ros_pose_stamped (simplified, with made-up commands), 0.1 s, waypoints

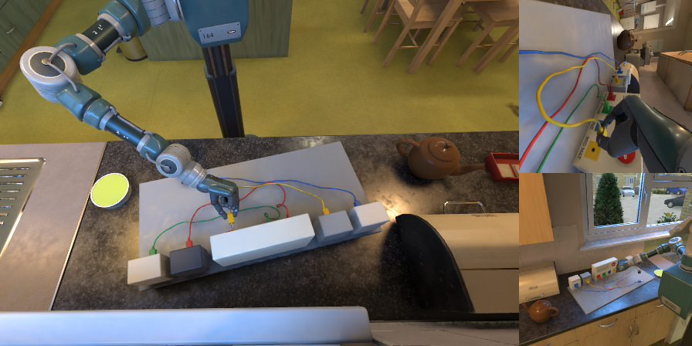R 642 -74 92, 71 1 -71, 0 100 1, 5, tips 15 32 124, 16 59 125, 7 45 63, -10 42 56, -22 41 51. Base. Camera 875 -23 769, -45 8 -89, 23 97 -3
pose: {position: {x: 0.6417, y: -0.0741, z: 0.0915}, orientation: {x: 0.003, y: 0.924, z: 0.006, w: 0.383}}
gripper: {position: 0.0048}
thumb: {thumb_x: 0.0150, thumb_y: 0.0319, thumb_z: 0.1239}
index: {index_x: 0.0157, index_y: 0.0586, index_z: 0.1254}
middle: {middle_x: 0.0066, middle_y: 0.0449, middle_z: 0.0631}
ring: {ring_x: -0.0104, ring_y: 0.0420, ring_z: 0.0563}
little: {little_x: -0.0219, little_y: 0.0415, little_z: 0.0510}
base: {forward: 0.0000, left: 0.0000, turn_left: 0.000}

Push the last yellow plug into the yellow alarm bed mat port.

pose: {position: {x: 0.6419, y: -0.0751, z: 0.0904}, orientation: {x: 0.002, y: 0.924, z: 0.006, w: 0.383}}
gripper: {position: 0.0000}
thumb: {thumb_x: 0.0164, thumb_y: 0.0462, thumb_z: 0.1200}
index: {index_x: 0.0178, index_y: 0.0446, index_z: 0.1205}
middle: {middle_x: 0.0065, middle_y: 0.0449, middle_z: 0.0631}
ring: {ring_x: -0.0106, ring_y: 0.0422, ring_z: 0.0562}
little: {little_x: -0.0211, little_y: 0.0406, little_z: 0.0515}
base: {forward: 0.0000, left: 0.0001, turn_left: 0.000}
